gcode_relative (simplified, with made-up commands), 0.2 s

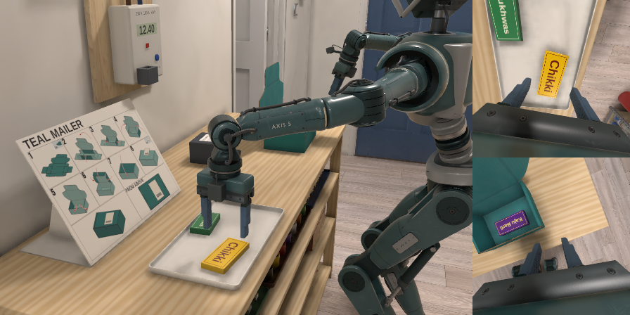R 402 -241 179, 34 0 -94, 0 -100 0, 40. L 293 748 79, -1 1 -100, -100 -5 1, 78. Base. Camera -172 1509 556, 47 -81 -34, -87 -50 0

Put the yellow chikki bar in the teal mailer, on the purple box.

T2 G91 G1 X1.1 Y-2.1 Z-25.9 A0.0 B0.0 C-0.5 S77.7
